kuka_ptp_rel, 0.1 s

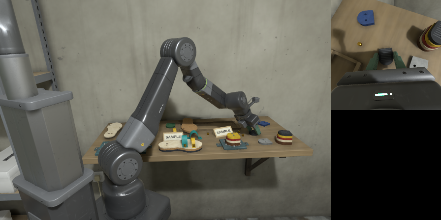R joints 24 46 79 -17 21 25, 654 -351 19, 48 -33 -81, -56 -83 0, 43. Torso joints 331. Base. Camera -356 -433 461, 82 48 -32, 49 -87 -6

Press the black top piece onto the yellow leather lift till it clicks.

GRIP(33.3)
